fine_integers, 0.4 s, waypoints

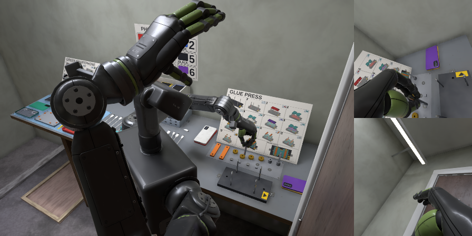R 56 -199 770, 91 15 -39, 39 4 92, 96, tips 15 -12 123, 21 106 124, 4 106 125, -13 107 122, -28 104 102. L 478 64 186, 1 0 -100, -89 46 0, 0, tips 15 -41 125, 24 -55 125, 6 -55 126, -10 -41 62, -21 -39 57. Base. Camera -182 -570 920, 38 74 -55, 87 -48 -4
5612,-19906,76975,14195,16329,11042,9600,1494,-1203,12306,2112,10566,12424,394,10634,12532,-1255,10670,12162,-2815,10437,10222,47800,6450,18627,-16249,26790,-8,0,1537,-4070,12456,2401,-5473,12507,575,-5451,12576,-979,-4096,6245,-2137,-3936,5656,0,0,0

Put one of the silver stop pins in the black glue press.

5508,-19834,77052,14192,16324,11033,9600,1492,-1200,12307,2112,10562,12425,393,10631,12533,-1256,10666,12164,-2815,10434,10224,40365,7009,17428,-9738,29939,10,0,1507,-4350,12377,2358,-5365,12549,570,-5218,12479,-986,-4116,6244,-2110,-3933,5643,-14,4,-1
